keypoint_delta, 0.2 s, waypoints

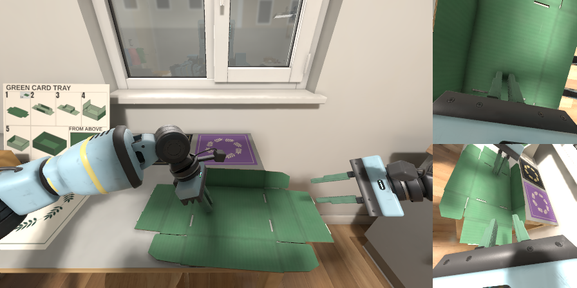R 246 297 276, -75 54 37, -9 -65 76, 33. L -24 377 300, 35 94 -2, -6 1 -100, 14. Base. Head 0 31. Camera 1175, 0 52 85, 100 0 0

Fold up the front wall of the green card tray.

R529511480491487512490477503 L501512500498500500498500500 B500500500
